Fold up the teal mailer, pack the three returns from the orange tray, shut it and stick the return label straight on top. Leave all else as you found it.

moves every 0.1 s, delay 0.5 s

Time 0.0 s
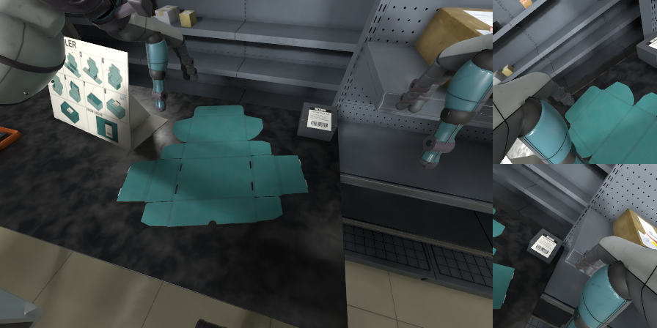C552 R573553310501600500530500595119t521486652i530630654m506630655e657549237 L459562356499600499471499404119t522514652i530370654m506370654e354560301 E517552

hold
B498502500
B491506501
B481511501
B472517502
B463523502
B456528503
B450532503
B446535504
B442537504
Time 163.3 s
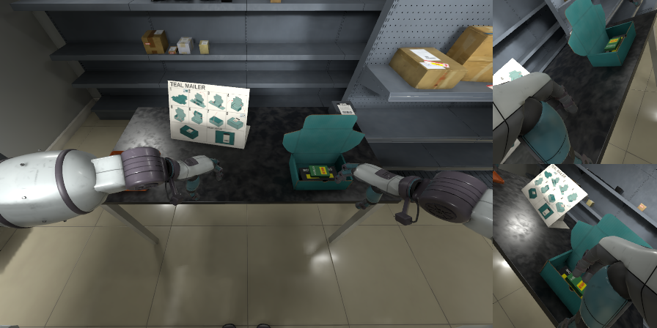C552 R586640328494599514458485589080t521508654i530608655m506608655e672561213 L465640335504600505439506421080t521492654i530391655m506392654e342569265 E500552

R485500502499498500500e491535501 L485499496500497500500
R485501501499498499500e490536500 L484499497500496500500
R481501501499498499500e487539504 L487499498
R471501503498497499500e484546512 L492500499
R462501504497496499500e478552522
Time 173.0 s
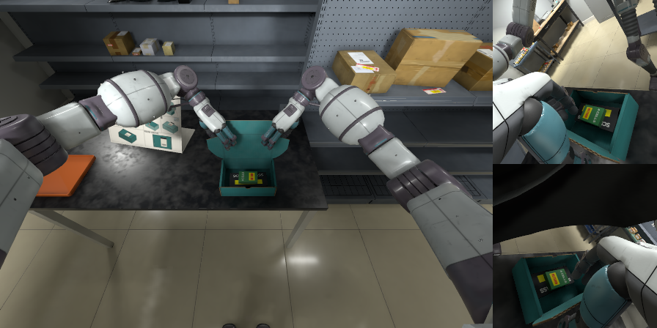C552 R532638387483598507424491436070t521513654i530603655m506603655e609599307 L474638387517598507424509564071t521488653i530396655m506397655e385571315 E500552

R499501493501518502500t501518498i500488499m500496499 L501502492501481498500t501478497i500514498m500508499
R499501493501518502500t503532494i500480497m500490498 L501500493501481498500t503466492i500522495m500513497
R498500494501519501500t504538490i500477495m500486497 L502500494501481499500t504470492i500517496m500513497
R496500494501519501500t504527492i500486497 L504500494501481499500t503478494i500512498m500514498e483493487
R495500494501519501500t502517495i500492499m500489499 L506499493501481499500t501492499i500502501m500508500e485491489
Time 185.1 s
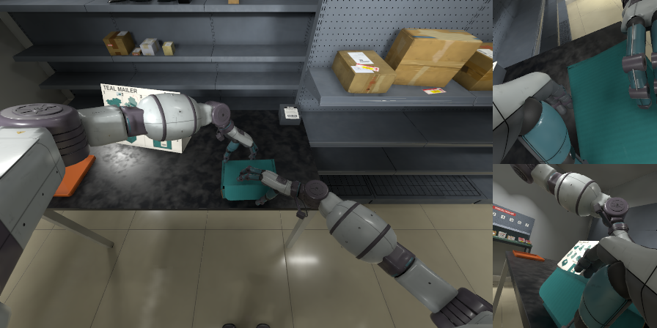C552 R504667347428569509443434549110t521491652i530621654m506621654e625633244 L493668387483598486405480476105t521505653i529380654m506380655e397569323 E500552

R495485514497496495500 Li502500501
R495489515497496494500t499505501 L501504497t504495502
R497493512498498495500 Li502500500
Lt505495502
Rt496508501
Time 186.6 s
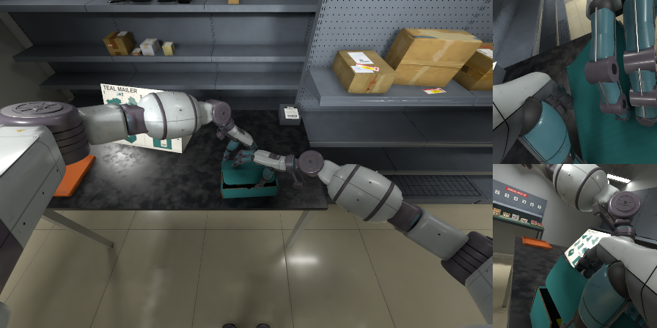C552 R501656356446584498425453546108t524494653i529623654m506621654e633612272 L493667388483597486405480476104t519506653i528382655m506382655e397568324 E500552

R497513487500499491500t497501499 Lt502497500i502498500m500498500
R498515488500499495500t498500499 Lt501498500
R499517490500499497500t499499499e499502499
R500521491500499497500t502497500i502498500 Lt501499501i502498500
R500524493t504495500 Lm500499500
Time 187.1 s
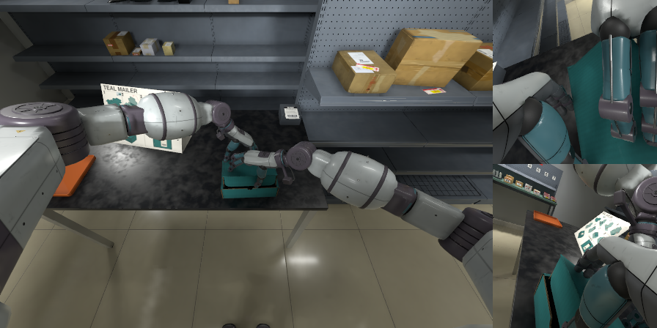C552 R499658355466594499416470544101t520499654i529621655m506621654e632607280 L493667387483597486405480476100t520503654i528384655m506382655e397569323 E500552

R501526493t506493501i501498501
R501526494t507492501m500500501 Lt501500500
Rt508491500 Lt501496500i502501500m500501500
Rt502498500i499500500 Lt500492501i501504501m500502500
R500502500500500501500t500501500m500500501 Lt500491501
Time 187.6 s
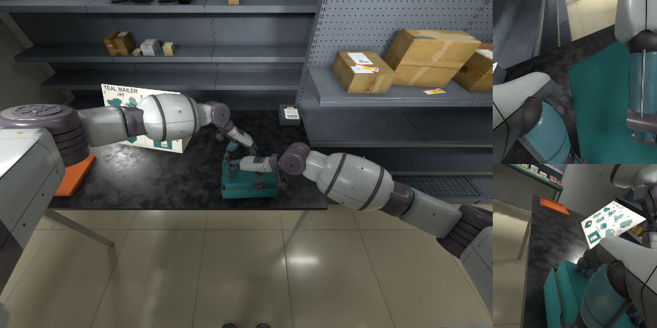C552 R499662351478597500413480544099t515502653i530621654m506621654e631607283 L493668388484598486405481476102t520504653i528382655m506381655e397569324 E500552

R499502500i499501499 Lt500494501i500501500
Lt500497500i501500500m500499500
R501500501m500499500 L500501500t500499500i501499500
R504487501t499503500i500497500m500496500 L500493502t500501500i501498500m500498500
R509474502t499506499i500493500m500492499 L500484503t499503500i500497500m500497500
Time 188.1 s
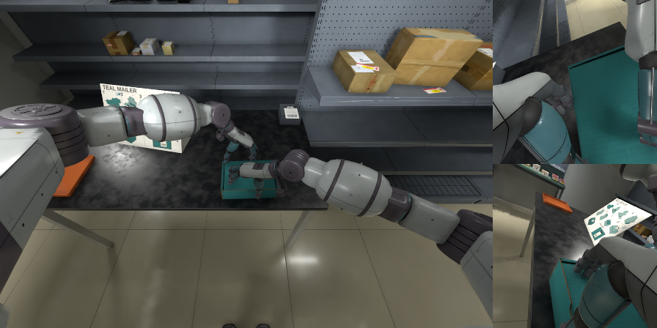C552 R499667348476597499413478544106t523493654i531620655m506621654e631609279 L493668387484598486405481476101t522504653i529383655m506381655e397569323 E500552

R523470504503505501500t500509499i500491500m500490499 L500478506t499505500i500496500m500496500
R538478505506511503500t500510499i500490500m500489500 L500479507500500499500t500499500i500500499m500502500
R550486505508514504500t500510500i500490500m500489500 L500481508503503497500t500494500i500505500m500507500
R555488507509514504500t500510500i500489500m500489500 L500482510507506493500t500490500i500508500m500510500e490497495
R556490508509514503500t500510500i500489500m500490500 L499486510509508491500t500491500i500509500m500510500
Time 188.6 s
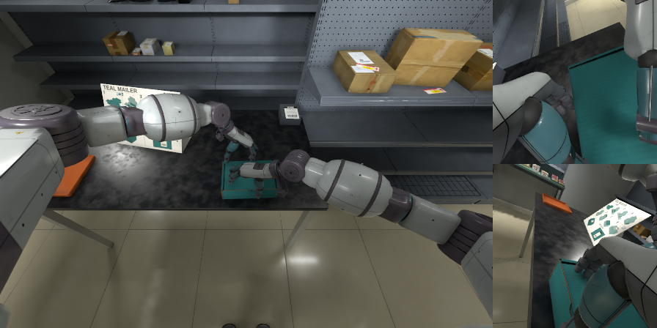C552 R499666348476597499413479544103t522496654i530619655m506619655e632608279 L493667387484598486405481476100t522502654i530382655m506381655e397569323 E500552

R555491509508515503500t500511500i500489500m500490500 L498488510509507490500t500491500i500510500m500510500
R551493512508515504500t500510500i500490500m500489500 L498495506505505494500t500491500i500510500m500511500
R546494519509514504500t500510500i500490500m500489500 Lt500492500i500510500m500511500
R536498532509514503500t500509500i500495500m500496500 Lt500492500i500510500m500511500
R527503543509515503500t500508500i500495500m500496500 Lt500492500i500510500m500511500
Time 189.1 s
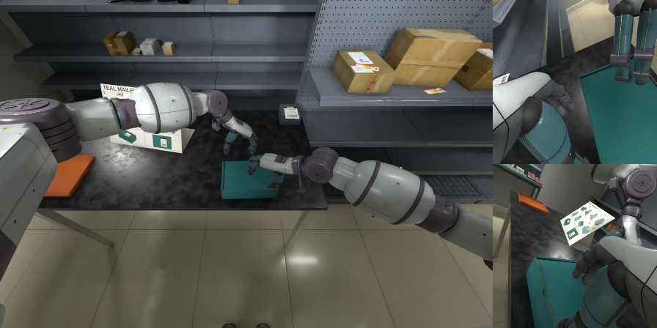C552 R521654353472595516424468557067t522513653i530601655m506600654e649599261 L493656392490599493402489481090t521497654i530386655m506387655e392566322 E500552

R519506550509515503500t500506499i500494499m500497500 Lt500492500i500511500m500511500
R517506552509515503500t500499500i500499500m500499500 Lt500491500i500511500m500510500
R516505554510516503500t500500501i501500500m499500500 Lt500490500i500511500m500506500
R516506553510516503500t501508498i500495499m500497499 L500500500t500489500i500506500m500506500
R515507553510516503500t502522495i500486497m500493498 Lt500499499i500503499m500502499
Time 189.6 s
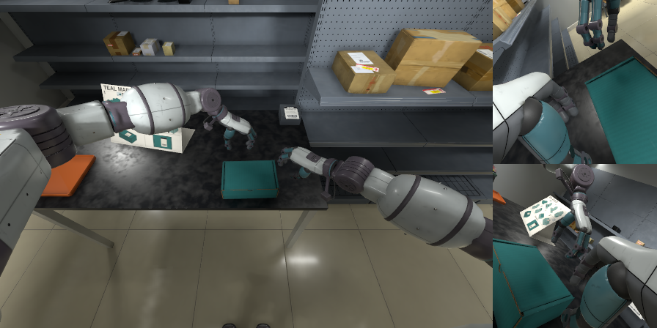C552 R544650365473589537443455568038t522528653i529587655m506587654e652603247 L493653395497600500401497486060t521484654i530402655m506404655e390568320 E500552

R516506554510516503500t500499500i500501500m500501500 L500500500t501490498i500509498m500506499
R515507554509516503500t499491502m500503501 Lt500498500i500502500m500502500
R515506554509516503500i500508502 Lt500496500
R514506554509516503500 Lt500494499i500503500m500502500
R514507554509515503500 Lt499499500i500499500m500499500
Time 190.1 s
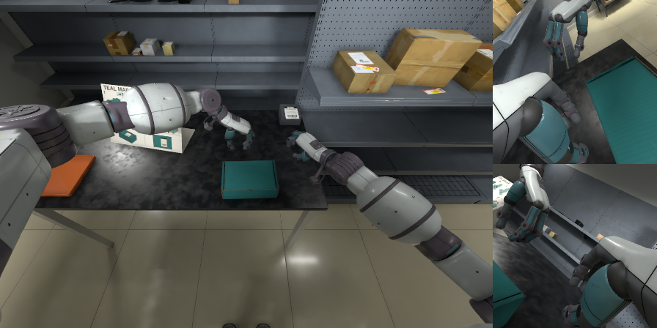C552 R553652390479581554463442572030t522533653i530583654m506584654e636622246 L493653395497600500401497486034t522471654i530417655m506416655e391568320 E500552

R512509554509514503500 Lm500499500
R509510555508513502500
R504513555506510502500 Lt500501500
R500513552503507501500
R498508533
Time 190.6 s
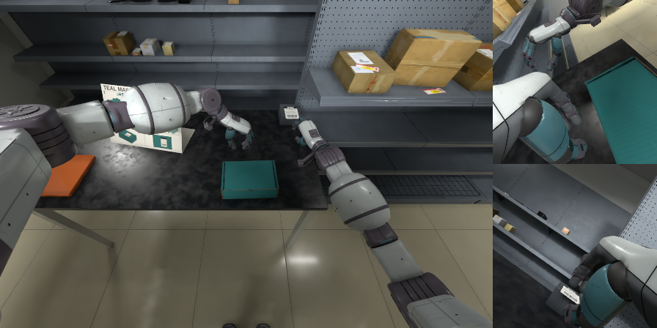C552 R562654419490571570486429569031t521532653i530584655m506584654e604642254 L493653395497600500401497486023t522464653i530421655m506420654e391568320 E500552

R497503513
hold
hold
hold
hold
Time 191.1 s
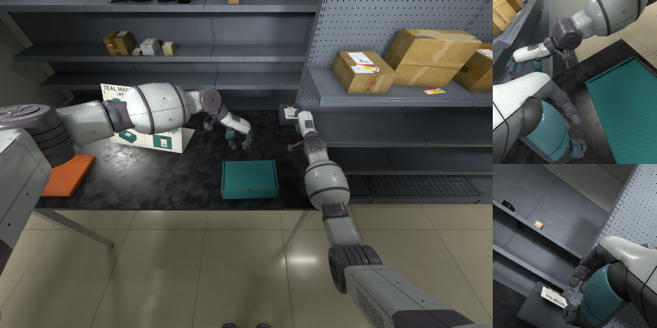C552 R567658446500562579501421562032t521532653i530584655m506584654e573643275 L493653395497600500401497486025t521465653i530420655m506420654e391568320 E500552

R498502501
hold
hold
hold
R500509506507500500500
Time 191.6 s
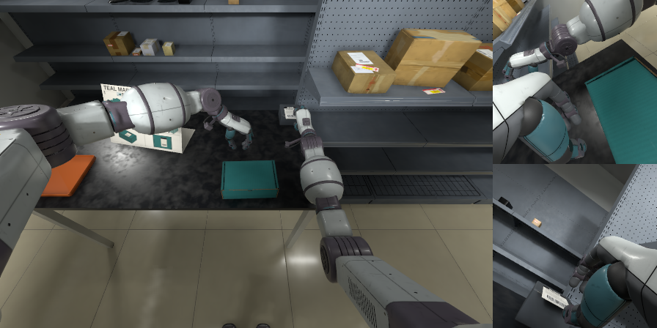C552 R567659450502562579501421562032t521532653i530584655m506584654e569642279 L493653395497600500401497486025t521465653i530420655m506420654e391568320 E500552

R499519513512500500500
R498524517513500500500
R499518519510500500500
R500511518506500499500
R500506517
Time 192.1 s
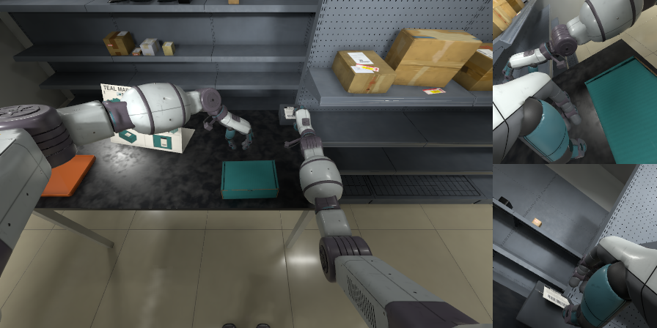C552 R566659450502562578501421562032t521532653i530584655m506584654e569642278 L493653395497600499401497486025t521465653i530420655m506420654e391568320 E500552

R500502515
R500500513
R500501508
hold
hold
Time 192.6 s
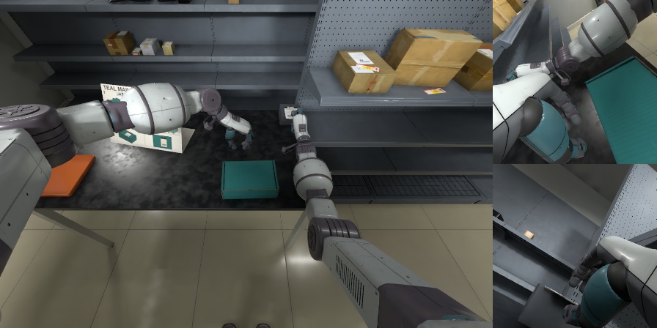C552 R566667458501547588501412547032t521532653i530584655m506584654e561635290 L493653395497600499401497486025t521465653i530419655m506420654e391568320 E500552

hold
hold
hold
R501500500
hold
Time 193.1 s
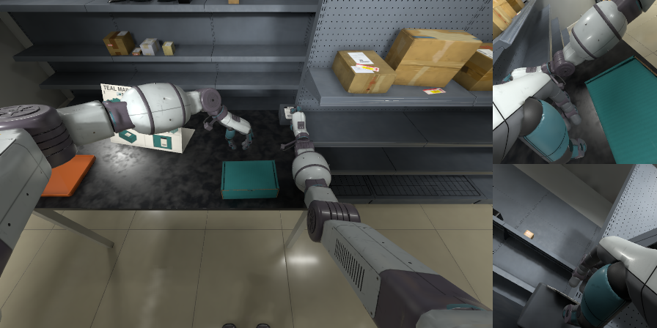C552 R566668464501547588500412547032t521532653i530584655m506584654e561628298 L493654395497600499401497486025t521465653i530419655m506420654e391568320 E500552

R501500499
hold
hold
hold
Rt500504500i500496500m500497500
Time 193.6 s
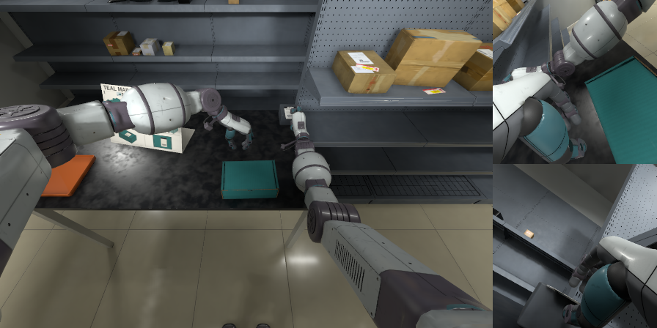C552 R566668464502547588500412547032t521532653i530584655m506584654e561629298 L493654395497600499401497486025t521465653i530419655m506420654e391568320 E500552

Rt500505500i500495500m500496500
Rt500505500i500495500m500496500
Rt500504500i500495500m500496500
Rt500504500i500495500m500496500
Rt500504500i500494500m500496500
Rt500504500i500494500m500496500
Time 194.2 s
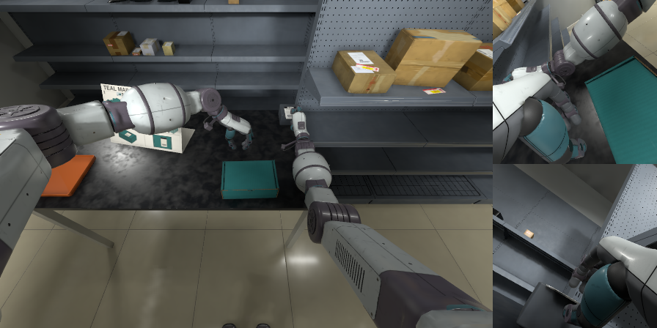C552 R566668464502547588500412547028t522533653i530582655m506582654e561629298 L493654395497600499401497486025t521465653i530419655m506420654e391568320 E500552

Rt500504500i500494500m500496500
Rt500504500i500494500m500495500
Rt499504500i500494500m500495500
Rt499504500m500495500
Rt500504500m500495500
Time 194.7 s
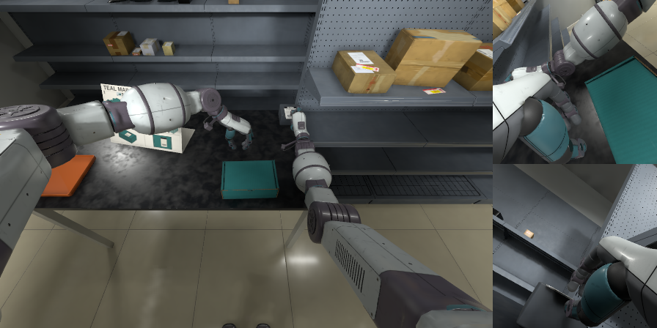C552 R566668464502547588500412547013t522541653i530572655m506575654e561629298 L493654395497600499401497486025t521465653i530419655m506420654e391568320 E500552

Rt500499500m500495500
Rt500503499i500495498m500501500
Rt501507498i500493498m500501499
Rt501511497i500492497m500500499
hold
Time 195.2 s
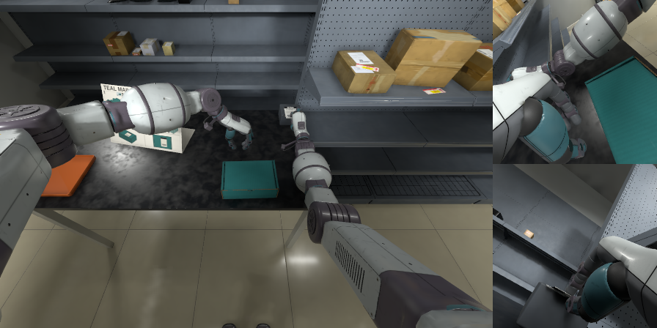C552 R566668464501547588500412547002t521545653i530566656m506568654e561629298 L493653395497600499401497486025t521465653i530419655m506420654e391568320 E500552

hold
R500489502m500499499
R500477503t500508497i499491497
R500468504m500498499
R500468503t501506498
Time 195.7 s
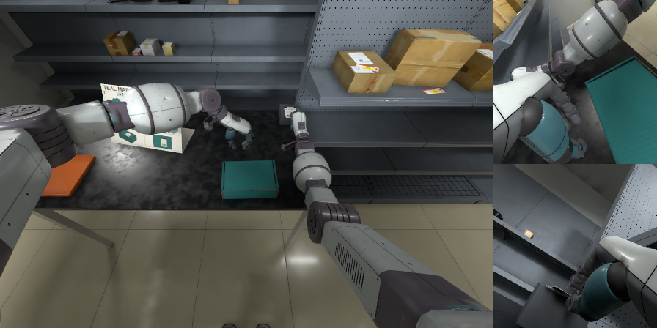C552 R566667464501547588501412547000t522546653i530565655m506567654e561629298 L493653395497600499401497486025t521465653i530419655m506420654e391568320 E500552

R500469503t501505498i499495498
R500471503t501504499i500496499
R499471503m500499500
R500472503
R500481502
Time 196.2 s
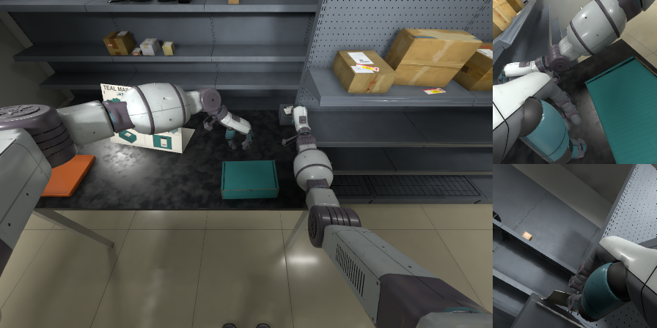C552 R566657465502547588501412547000t521548652i530563655m506567653e562631296 L493653395497600499401497486025t521465653i530419655m506420654e391568320 E500552

hold
hold
hold
hold
hold
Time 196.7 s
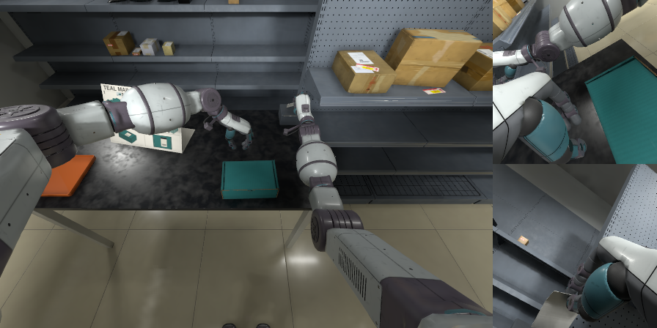C552 R566643466502547588501412547000t521547653i530563655m506567654e563632294 L493653395497600499401497486025t521465653i530419655m506420654e391568320 E500552

hold
R500499500
hold
hold
Rm500498499
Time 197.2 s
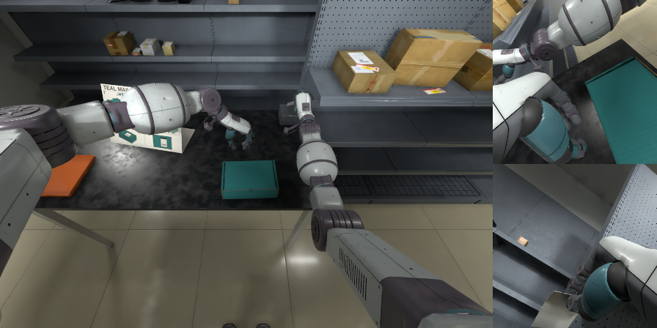C552 R566643466502547588501412547000t521547653i530563655m506567654e563632294 L493653395497600499401497486025t521465653i530419655m506420654e391568320 E500552

hold
hold
R501500500
Re508500500
Re511500500
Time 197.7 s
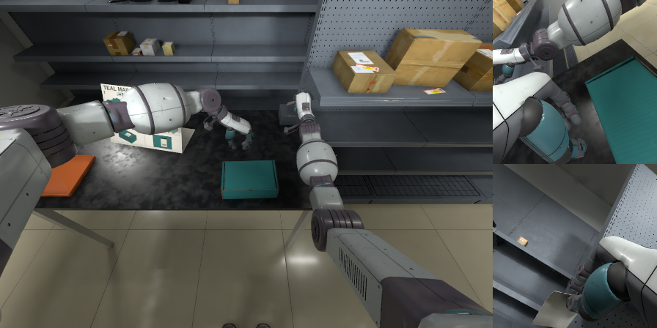C552 R566643466502547588501412547000t521547653i530563655m506567654e563632294 L493654395497600499401497486025t521465653i530419655m506420654e391568320 E500552

Re511500500
Re509499500
Re510498500
R501500500e510498500
Re511498500
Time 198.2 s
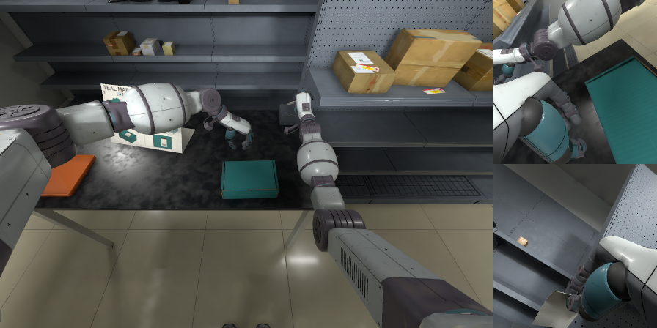C552 R566643466502547588500412547000t521547653i530563655m506567654e565632294 L493653395497600499401497486025t521465653i530419655m506420654e391568320 E500552

Re511498500
Re512498501
Re512497501
Re513497501
R501499501e513496501
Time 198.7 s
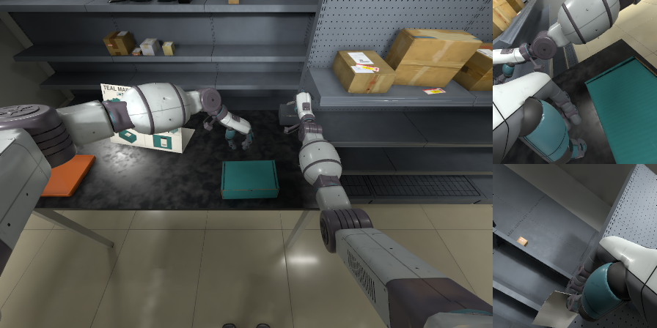C552 R566642466502547588501412547000t521547653i530563655m506567654e570631294 L493653395497600499401497486025t521465653i530419655m506420654e391568320 E500552

Re514495502
R501500500e516494502
Re517493502
Re518492503
Re519491504
